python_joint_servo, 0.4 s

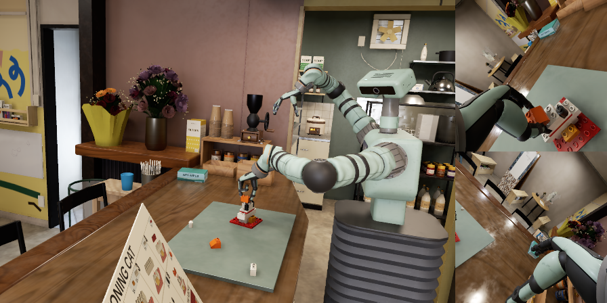R joints 131 65 -81 108 -114 105 -141, 420 -103 421, 0 0 -100, 100 0 0, 81, tips 13 -10 103, 18 89 104, 3 90 105. L joints 63 70 -59 116 78 -76 75, 497 210 116, 0 0 -100, -97 22 0, 15, tips 13 -20 104, 13 -57 105, 5 -37 53. Torso joints 315. Base. Camera 215 1400 526, 29 -94 -19, -95 -31 6
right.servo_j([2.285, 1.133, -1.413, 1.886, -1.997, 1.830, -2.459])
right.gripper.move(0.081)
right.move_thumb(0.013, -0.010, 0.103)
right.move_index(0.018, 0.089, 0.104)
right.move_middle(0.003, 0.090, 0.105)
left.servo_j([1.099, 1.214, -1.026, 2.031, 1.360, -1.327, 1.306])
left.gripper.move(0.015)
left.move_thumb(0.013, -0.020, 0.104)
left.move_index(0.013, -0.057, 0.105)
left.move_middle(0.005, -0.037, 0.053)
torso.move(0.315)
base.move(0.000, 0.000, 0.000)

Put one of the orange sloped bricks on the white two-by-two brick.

left.servo_j([1.094, 1.214, -1.027, 2.030, 1.353, -1.322, 1.305])
left.gripper.move(0.000)
left.move_thumb(0.016, -0.053, 0.090)
left.move_index(0.018, -0.025, 0.090)
